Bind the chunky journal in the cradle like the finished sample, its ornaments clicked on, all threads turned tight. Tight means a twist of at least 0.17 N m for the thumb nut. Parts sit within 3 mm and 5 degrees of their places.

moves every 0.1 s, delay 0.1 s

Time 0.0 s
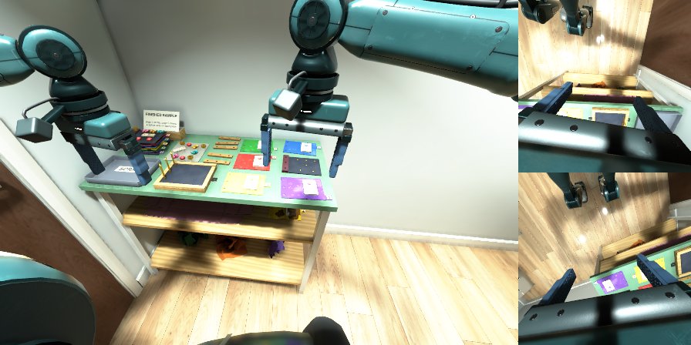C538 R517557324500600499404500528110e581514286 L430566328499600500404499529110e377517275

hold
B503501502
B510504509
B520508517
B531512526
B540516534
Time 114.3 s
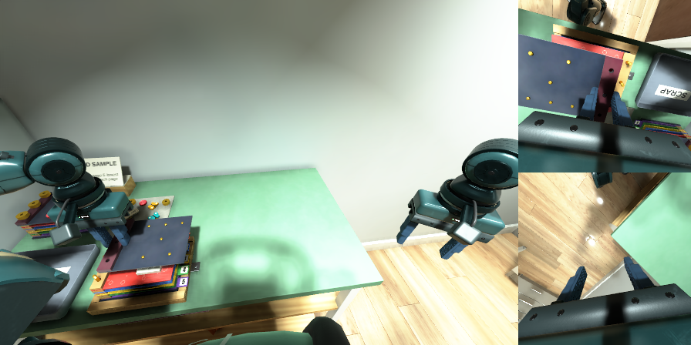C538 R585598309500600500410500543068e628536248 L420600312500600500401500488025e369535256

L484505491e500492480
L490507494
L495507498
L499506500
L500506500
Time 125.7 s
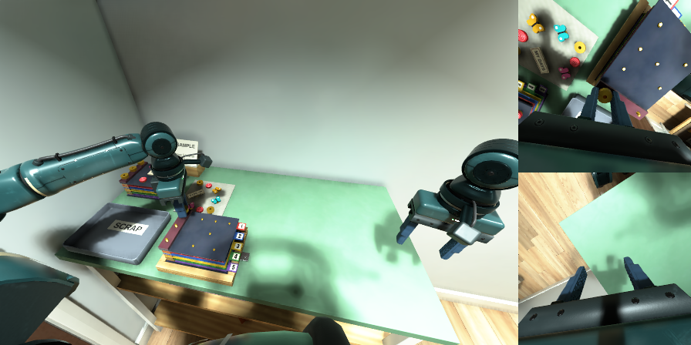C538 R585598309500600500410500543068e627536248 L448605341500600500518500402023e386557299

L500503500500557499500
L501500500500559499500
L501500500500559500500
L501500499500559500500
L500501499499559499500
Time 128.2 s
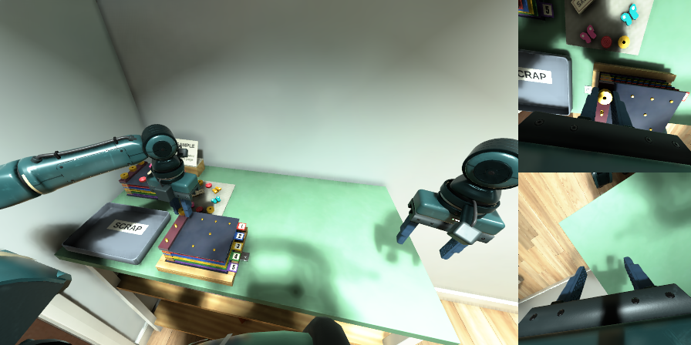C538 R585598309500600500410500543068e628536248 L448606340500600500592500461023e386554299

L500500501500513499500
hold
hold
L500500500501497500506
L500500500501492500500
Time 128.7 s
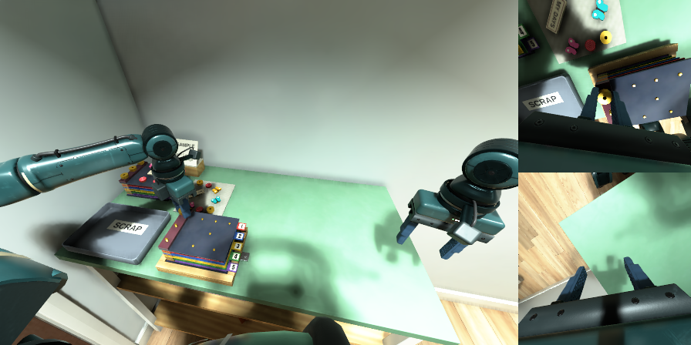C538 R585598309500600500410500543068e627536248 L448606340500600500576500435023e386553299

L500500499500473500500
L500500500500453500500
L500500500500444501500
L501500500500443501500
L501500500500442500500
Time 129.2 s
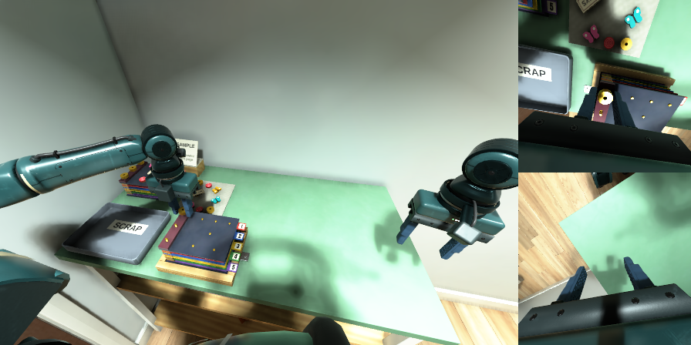C538 R585598309500600500410500543068e628536248 L448606340500600500600500498029e386554299

L500500500500442500500
L499500500500442501500
L500500500500442501500e499497500
L500500500500441501500
L500500500500441500500
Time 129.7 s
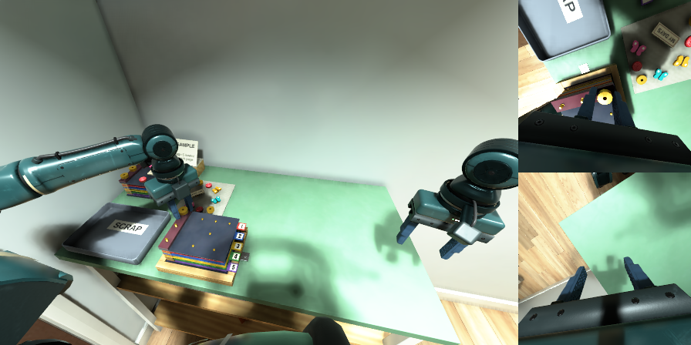C538 R585598309500600500410500543068e628536248 L448606340500600500559500580029e386554299

L500500500500442500500
L500500500500442501500
L500500500500442501500
L500500500500442501500
L500500500500442500500
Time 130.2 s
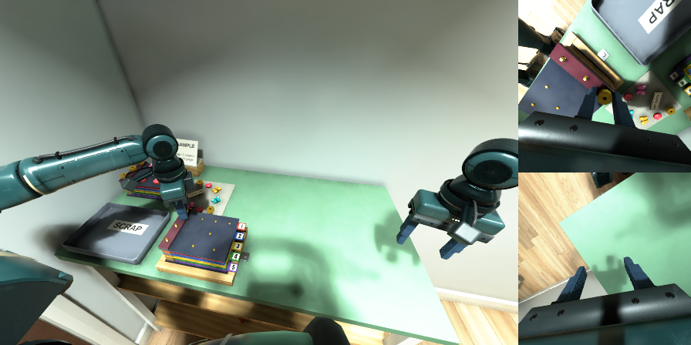C538 R585598309500600500410500543068e627536248 L448606340500600500458500591029e386555298

L500500500501442500500
L500500500501441501500
L500500500500442501500e500497501
L500500500500442500500
L500500500500442500500
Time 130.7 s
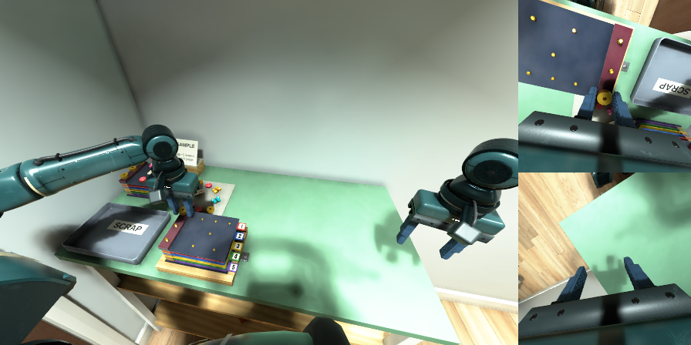C538 R585598309500600500410500543068e628536248 L448606340500600500400500507029e386555298

L500501499500442500500
L500500500500441500500
L500500500500442501500
L500500500500442501500
L500500500500442501500
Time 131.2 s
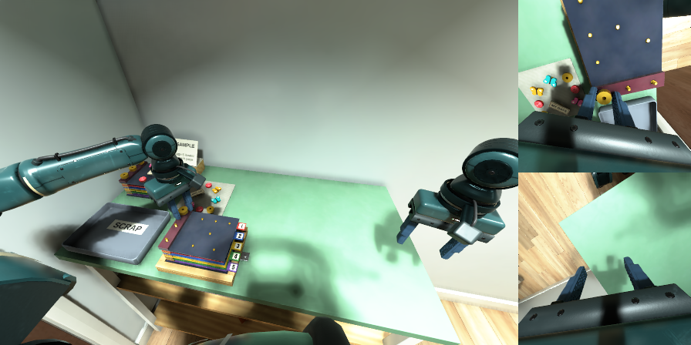C538 R585598309500600500410500543068e628536248 L448606340500600500445500416029e386556298

L500500500500445500491
L500500500500463500500
L500500500500487500500
L500500500500519500500e499496500
L500500500500544500500
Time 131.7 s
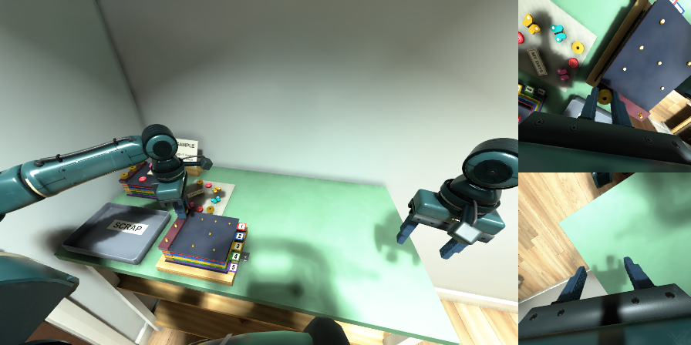C538 R585598309500600500410500543068e627536248 L448606340500600500517500401023e386557298

L500500500500557500500
L500500500500559499500
L500500500500559499500
L500500500500559499500
L500500500500560500500
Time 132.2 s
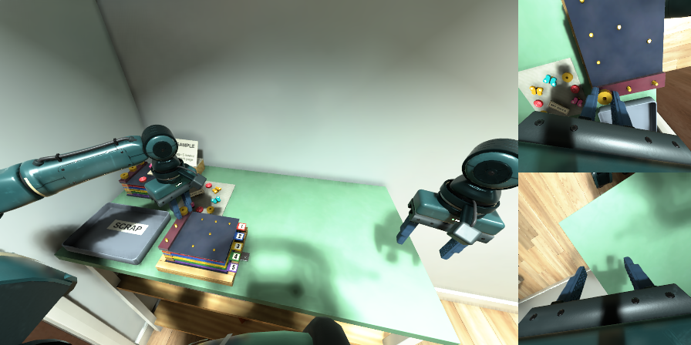C538 R585598309500600500410500543068e628536248 L448606340500600500430500429023e386556298

L500500500500559500500
L500500500500559500500e499496500
L500500500499558499500
L500500500499559499500
L500500500500559499500
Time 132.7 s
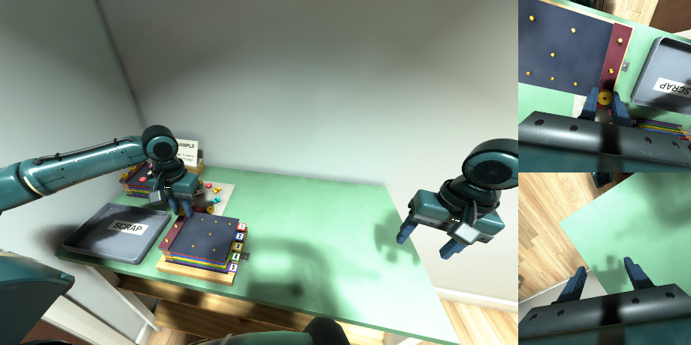C538 R585598309500600500410500543068e627536248 L448606340500600500408500539023e386555298

L500500500500559500500
L500500500500560500500
L500500500500559499500
L500500500500559499500e498496499
L500500500500559499500
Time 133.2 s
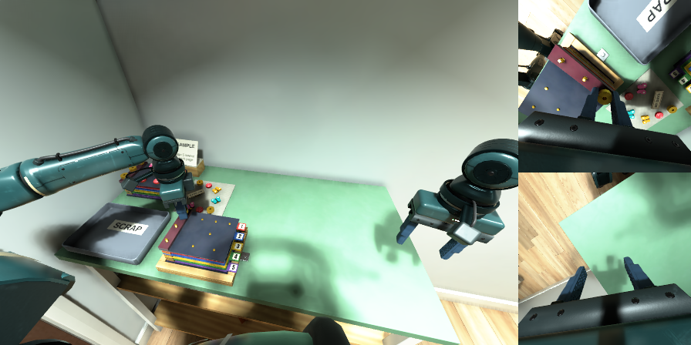C538 R585598309500600500410500543068e627536248 L448606340500600500481500598023e386555298

L500500500500559500500
L500500500500558500500
L500500500500559500500
L500500500499559500500
L500500500499559500500
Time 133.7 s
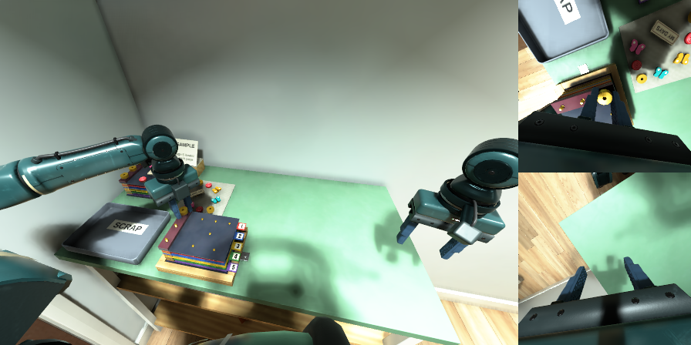C538 R585598309500600500410500543068e627536248 L448606340500600500577500563023e386554298

L500500500500559499500e500497500
L500500500500559499500
L500500500500559499500
L500500500500555499500
L500500500500535500500
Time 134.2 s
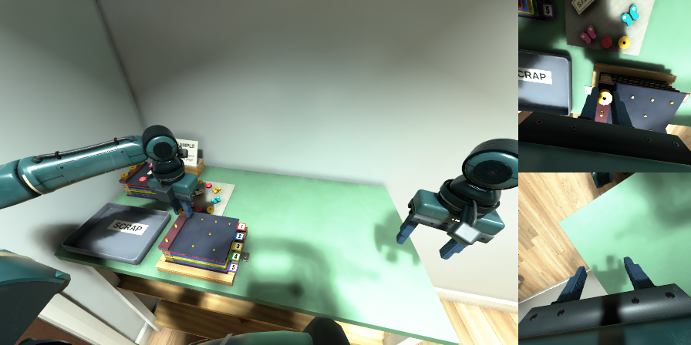C538 R585598309500600500410500543068e627536248 L448607340500600500592500462023e386554298

L500500500500514500500
hold
hold
L500500500500497500506
L500500500500491500500
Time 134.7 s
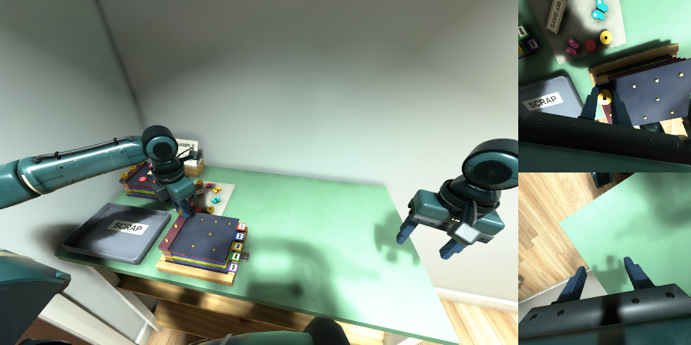C538 R585598309500600500410500543068e628536248 L448607340500600500576500435023e386554298

L500500500500473500500
L500500500500454500500
L500500500500444500500e501498501
L500500500500443501500
L500499500500442501500
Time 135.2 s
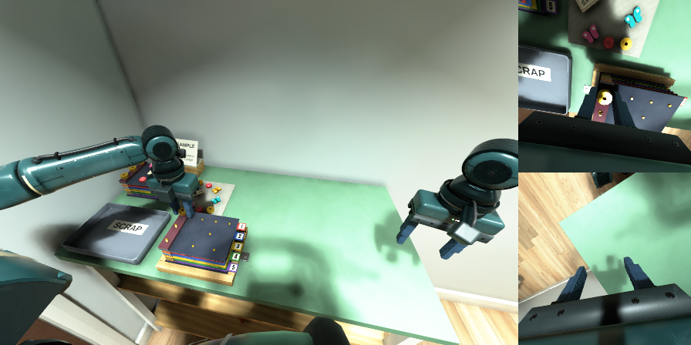C538 R585598309500600500410500543068e628536248 L448607340500600500599500488029e386554298

L500500500500441500500
L500500500500442500500
L500500500500442501500
L500500500500442501500
L500500500500442500500e500499500
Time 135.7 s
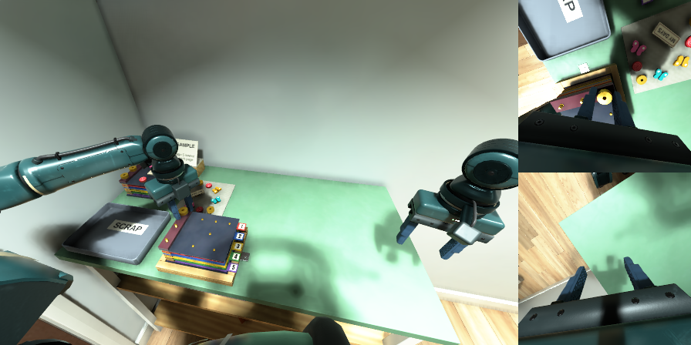C538 R585598309500600500410500543068e628536248 L448606340500600500550500586029e386555299

L500500500500442500500
L500500500500442501500
L500500500500442501500
L500500500500441501500
L500500500501441500500e499498499
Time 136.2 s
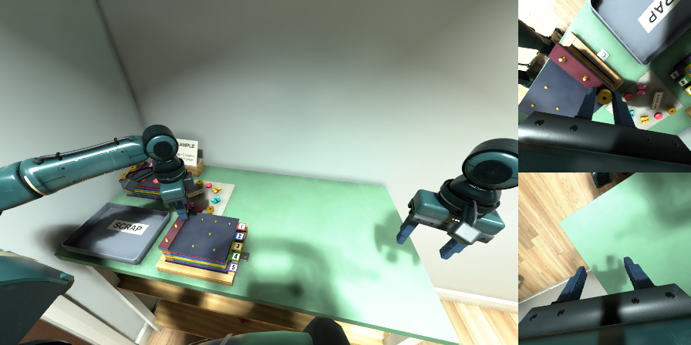C538 R585598309500600500410500543068e627536248 L448606340500600500459500591029e386555298

L500500500501442500500
L500500500500442500500
L500501500499442501500
L500500500500443501500
L500500500500442500500
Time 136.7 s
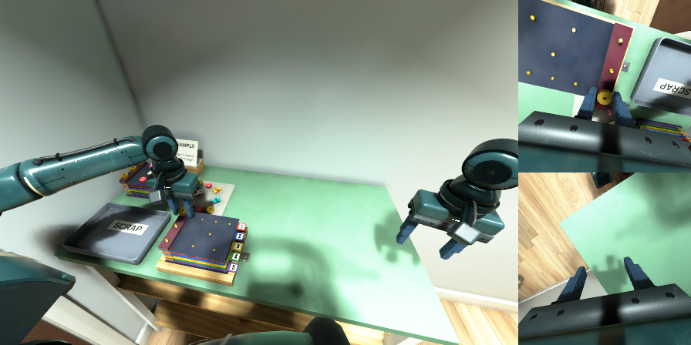C538 R585598309500600500410500543068e628536248 L448607340500600500400500507029e386556298

L500500500500442500500
L500500500500441501500e499498500
L500500500500442501500
L500500500501442501500
L499500499500442500500
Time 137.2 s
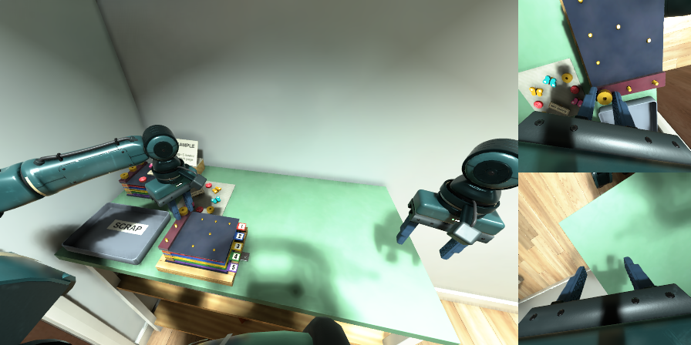C538 R585598309500600500410500543068e627536248 L448606340500600500445500416029e386556298

L500500500500445500491
L500500500500463500500
L500500500500487501500
L500500500500519500500
L500500500500545500500
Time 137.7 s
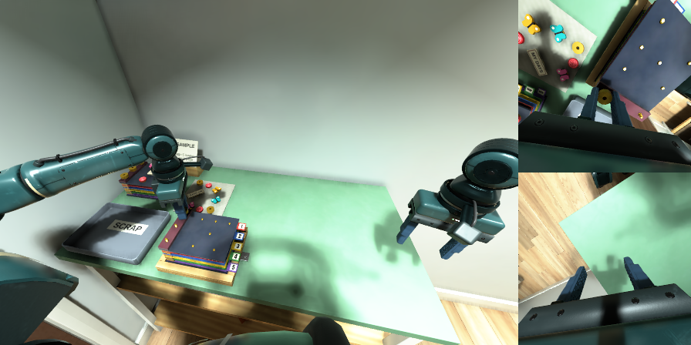C538 R585598309500600500410500543068e628536248 L448606340500600500513500401023e386557298

L500500500500557499500
L500500500500559499500e499495500
L500500500500559499500
L500500500500559500500
L500500500500559500500
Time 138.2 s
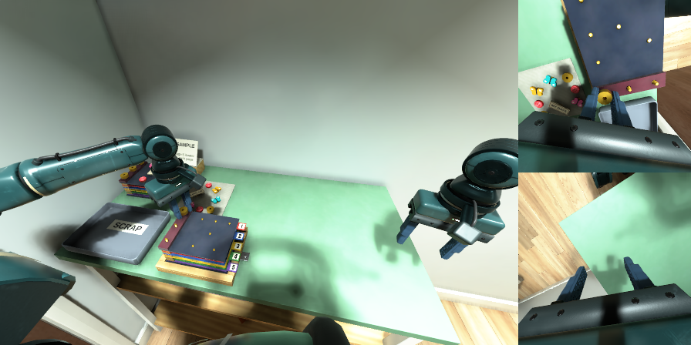C538 R585598309500600500410500543068e627536248 L448606340500600500422500437023e386555298

L500500500500559500500
L500500500499559499500
L500500500499559499500
L500500500500559500500
L500500500500559500500e499496500
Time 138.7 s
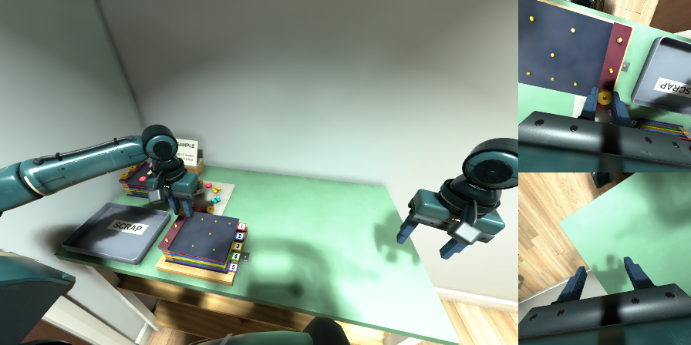C538 R585598309500600500410500543068e627536248 L448606340500600500408500539023e386556298

L500500500500560499500
L500500500500559499500
L500500500500559499500
L500500500500559500500
L500500500500559500500
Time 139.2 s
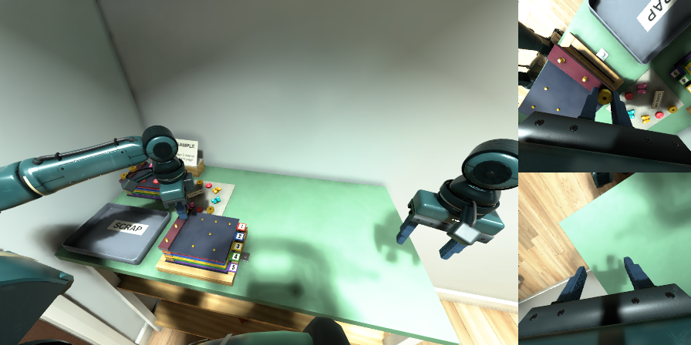C538 R585598309500600500410500543068e628536248 L448607340500600500492500600023e386555298

L500500500500559500500
L500500500500559499500
L500500500499559499500
L500500500500559500500e500496501
L500500500500559500500
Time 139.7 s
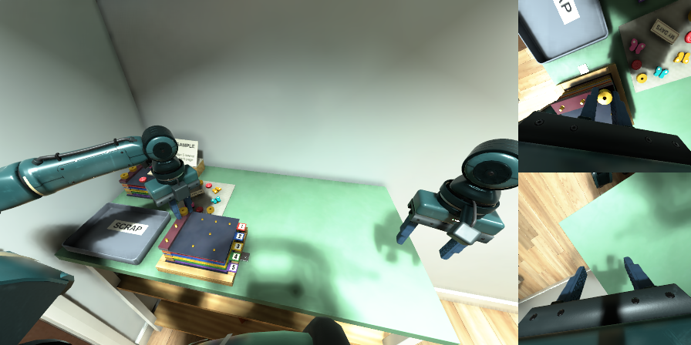C538 R585598309500600500410500543068e628536248 L448607340500600500584500554023e386554299

L500500500500559500500
L500500500500559499500
L500500500500559499500
L500500500500555499500
L500500500500536500500
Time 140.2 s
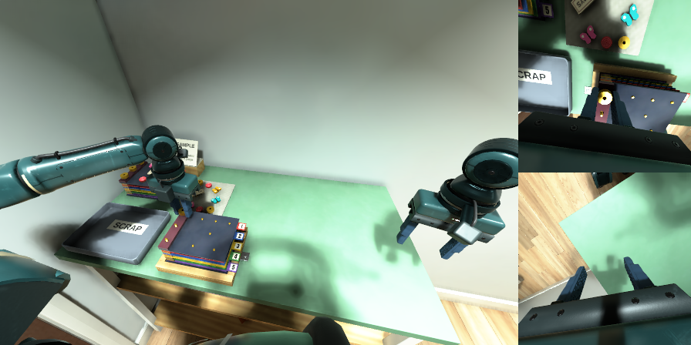C538 R585598309500600500410500543068e628536248 L448606340500600500592500462023e386554298

hold
hold
hold
L500500500500498500506
L500500500500492500500
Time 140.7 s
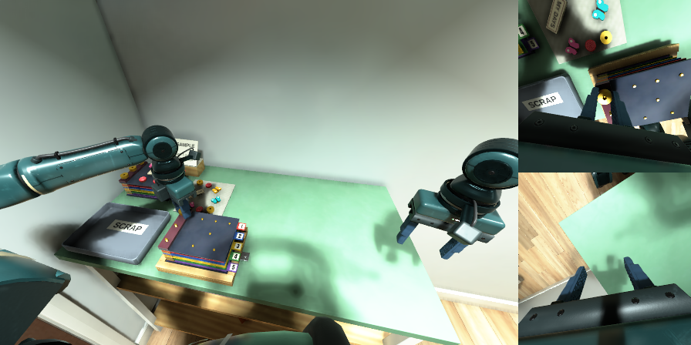C538 R585598309500600500410500543068e628536248 L448607340500600501576500435023e386554298

L500500500500473500500
L500500500500454500500e501498501
L500500500500445500500
L500500500500443500500
L500500500500443501500
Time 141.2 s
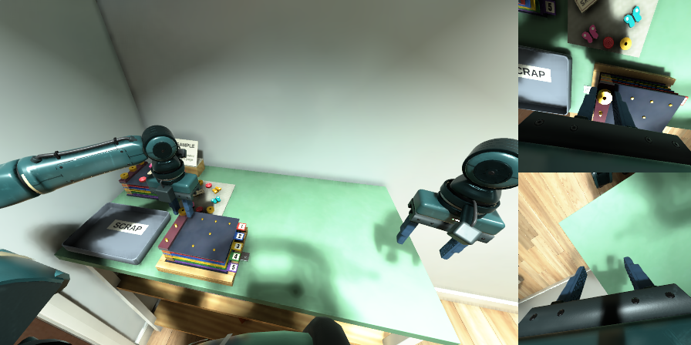C538 R585598309500600500410500543068e628536248 L448607340500600500599500486029e386554298

L500500500500443501500
L500500500500443500500
L500500500500442500500
L500500500500442501500e499498500
L500500500500443501500
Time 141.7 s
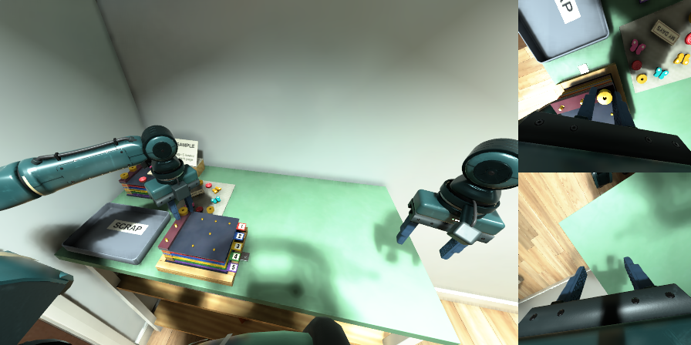C538 R585598309500600500410500543068e628536248 L448607340500600500561500579029e386555298

L500500500500443501500
L500500500500443500500
L500500500500443500500
L499500500500443501500
L500500500500443501500
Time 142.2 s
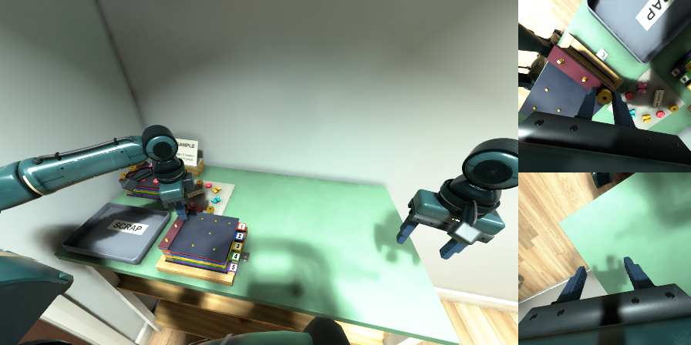C538 R585598309500600500410500543068e628536248 L448606340500600500453500588029e386555298

L500500500500443500500
L500500500500443500500e500498500
L500500500500442501500
L500500500501443501500
L500500500501443500500
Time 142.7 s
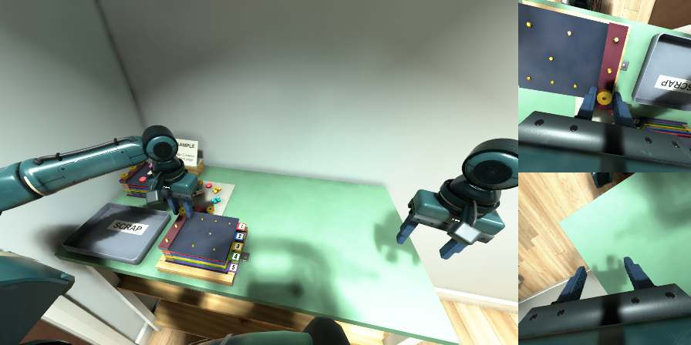C538 R585598309500600500410500543068e628536248 L448607340500600500401500513029e386555298

L500500500500443500500
L500500500500443500500
L500500500500442501500
L500500500500443501500e499498500
L500501500500443500500
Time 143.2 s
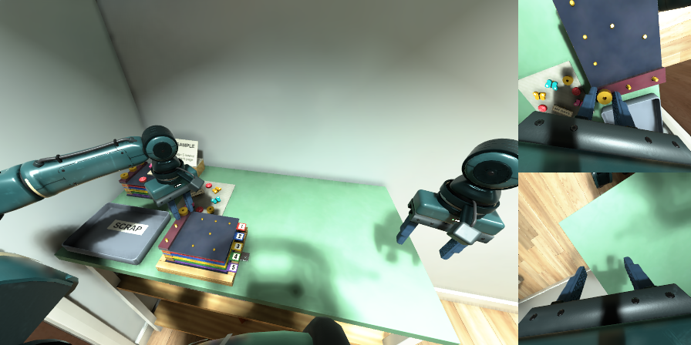C538 R585598309500600500410500543068e628536248 L448607340500600500447500415029e386556298

L500500500500446500491
L500500500500464500500
L500500500500487500500
L500500500500518500500
L500500500500544500500
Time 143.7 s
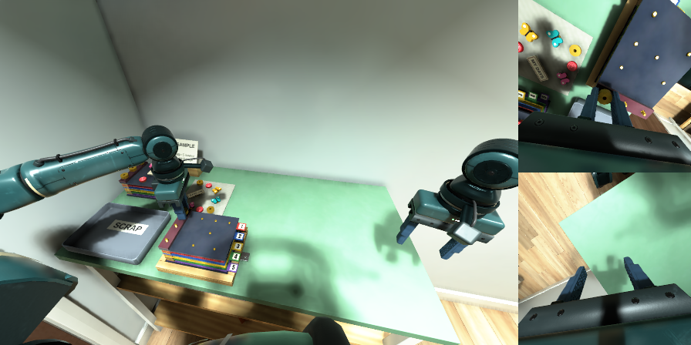C538 R585598309500600500410500543068e627536248 L448607340500600500505500400023e386556298

L500500500500556500500
L500500500500558499500
L500500500500559499500
L500500500500558499500
L500500500500558500500e500496501
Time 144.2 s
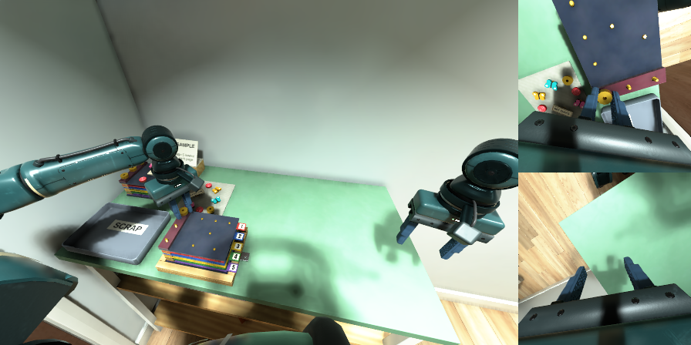C538 R585598309500600500410500543068e628536248 L448607340500600500424500435023e386557298

L500500500500558500500
L500500500500558500500
L500500500499558500500
L500500500499558500500
L500500500500558499500
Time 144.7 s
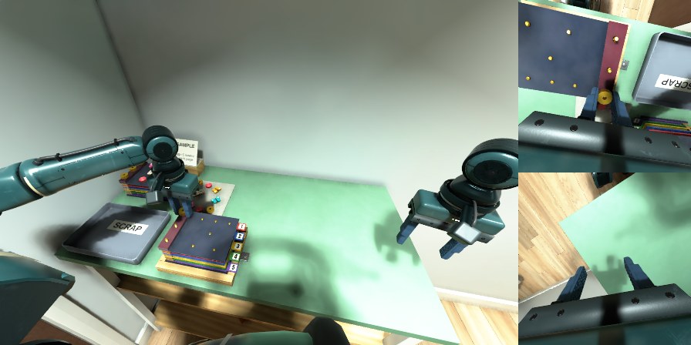C538 R585598309500600500410500543068e628536248 L448607340500600500411500545023e386556299

L500500500500558499500
L500500500500558500500
L499500500500558500500e501497501
L499500500499558500500
L499500500499558500500
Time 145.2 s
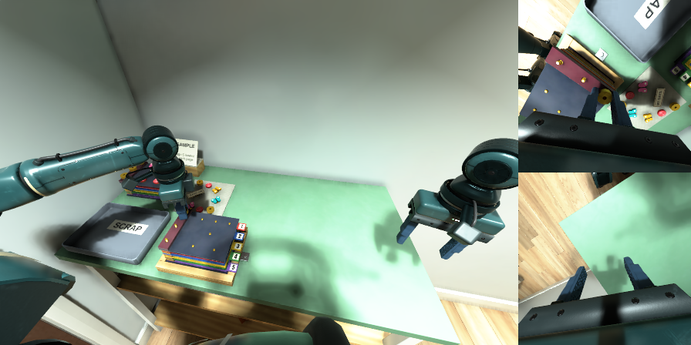C538 R585598309500600500410500543068e627536248 L448607340500600501485499599023e386555298

L500500500500558500500
L500501500500558499500
L500501500499559499500
L500501500500558500500e500496501
L500501500500558500500
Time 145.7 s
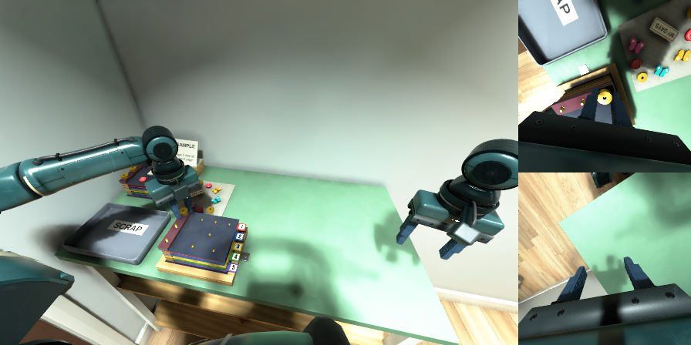C538 R585598309500600500410500543068e627536248 L448607340500600500585500552023e386555299

L500501500500559499500
L500501500499559499500
L500501500499558500500
L500501500500554500500
L500501500500535500500
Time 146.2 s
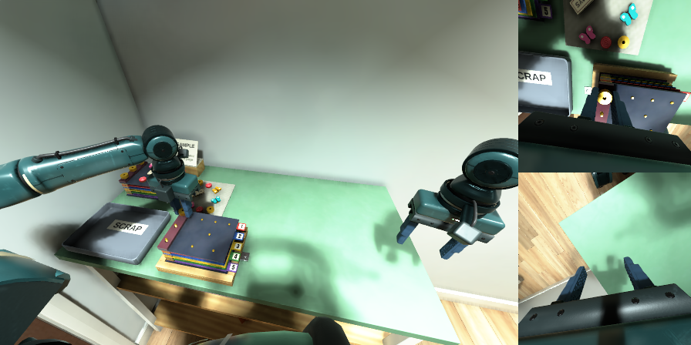C538 R585598309500600500410500543068e627536248 L448607340500600500592500460023e386554299

L500501500500514500500
hold
hold
L500501500500497500506
L500501500500492500500
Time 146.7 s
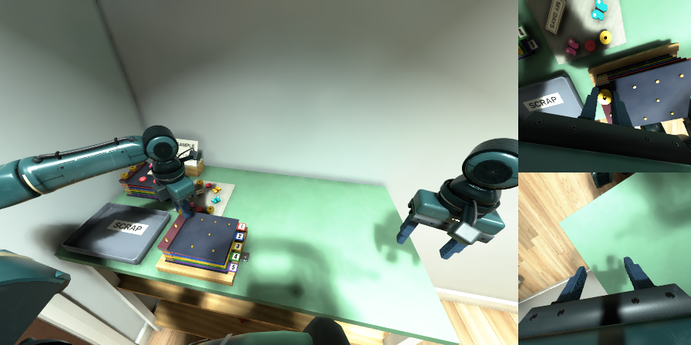C538 R585598309500600500410500543068e627536248 L448607340500600500575500434023e386554299

L500501500500474500500
L500501500500455500500
L500501500500444500500e500498500
L500501501500443500500
L500500501500443501500
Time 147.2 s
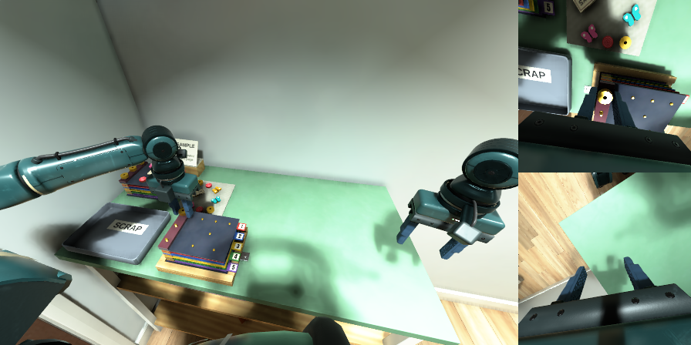C538 R585598309500600500410500543068e628536248 L448607340500600500600500495029e386554298

L501500500500443501500
L501499501501442501500
L501499504502440500500
L502500507502436500500
L505502500500438499500e500498501
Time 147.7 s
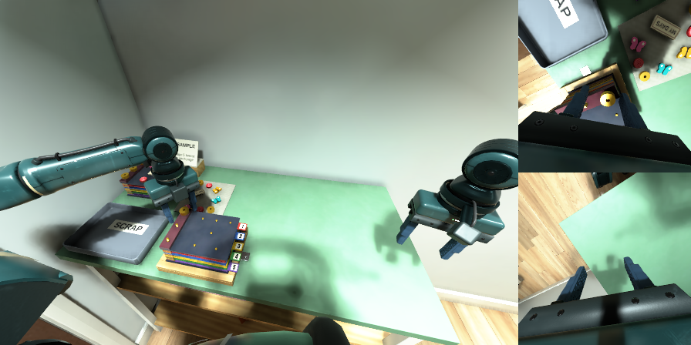C538 R585598309500600500410500543068e628536248 L447607341499600500567500574053e386555298

L510501496501440498500e502500502
L513503495500441498500e502503502
L517503498501442497500
L520504500501442496500
L523504502503442495500
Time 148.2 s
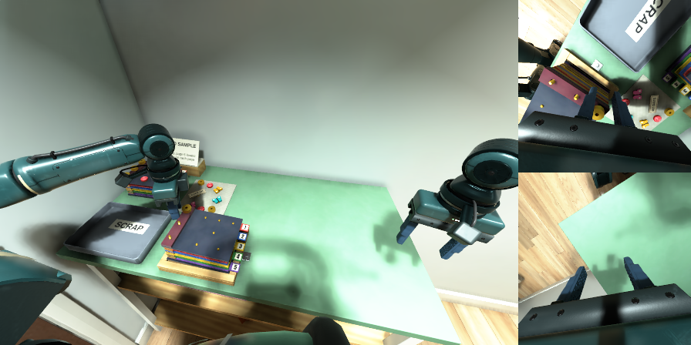C538 R585597310500600500410500543068e629536248 L444606340494600499467499595028e386554298

L525505505504442494500
L504501504499512500500 B500500500
hold
hold
L507502499
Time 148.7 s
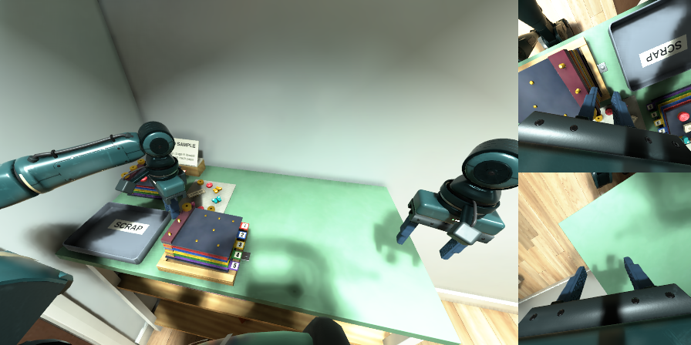C538 R585598309500600500410500543068e628536247 L441605339490599496437497577027e385554298

hold
L506501500
hold
L504500499
hold
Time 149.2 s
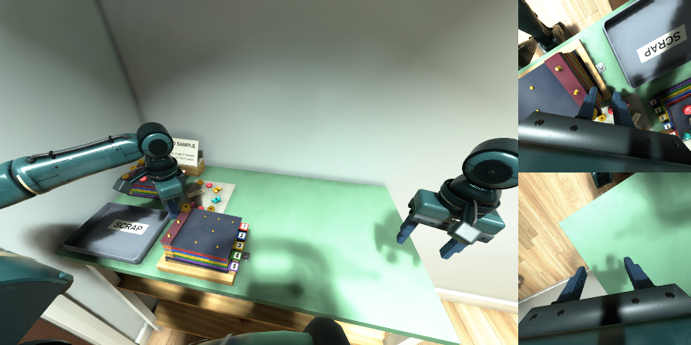C538 R585597309500600500410500543068e628536248 L441605340492600497440497580028e385554297

L502500500
hold
L501499500
hold
L501499500
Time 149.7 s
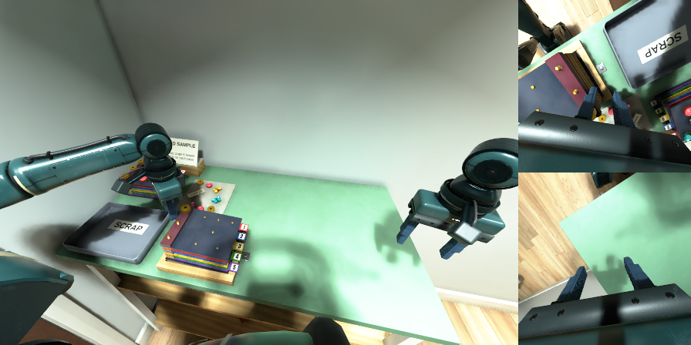C538 R585598309500600500410500543068e628536248 L440605339492600497440498580028e384554296

hold
L501500499
L500501498
L500502498
L500502499
L500502499
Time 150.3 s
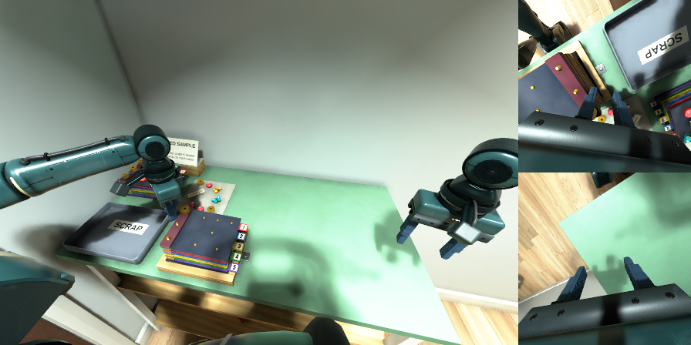C538 R585598309500600500410500543068e628536247 L440606339492600498440497580028e384554296

L500503499
L500503499
L500503499
L499502499
L499501499
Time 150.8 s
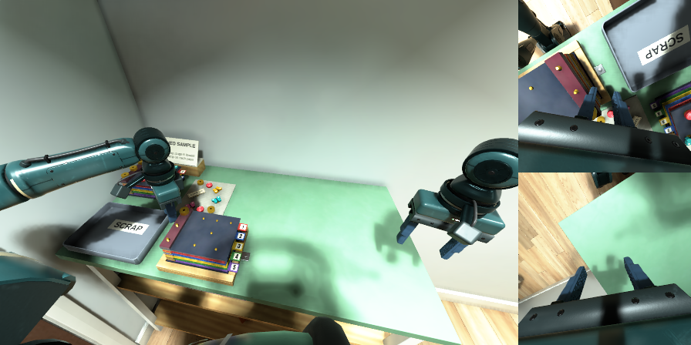C538 R585598309500600500410500543068e628536247 L439608339493600498440497580028e383554295

L498499500
L498499500
hold
L499500500
hold
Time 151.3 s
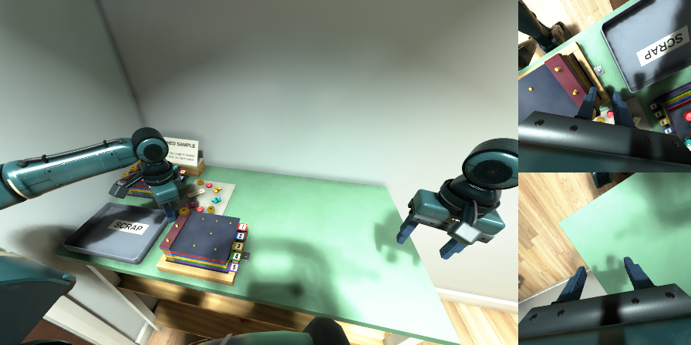C538 R585598309500600500410500543068e628536248 L439608339493600497440498580029e383554295

hold
L499490500
L499480500500499500505
L501479501500494499500
L504484501500486499500
L505491500500470499500
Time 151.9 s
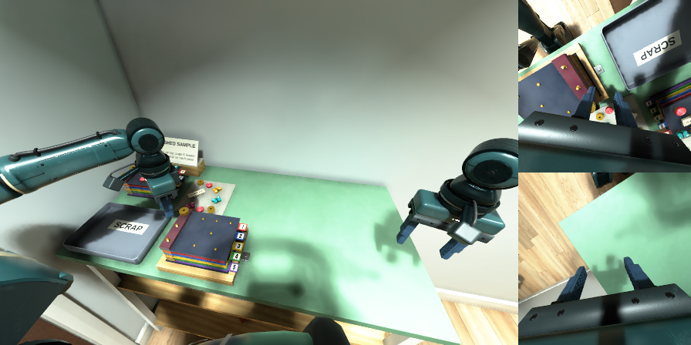C538 R585598309500600500410500543068e627536248 L438601339494600497435498576034e383552295

L506495500501454499500
L507498501501445500500e501498502
L508499501500443500500
L509499501501443499500
L509500501501444500500
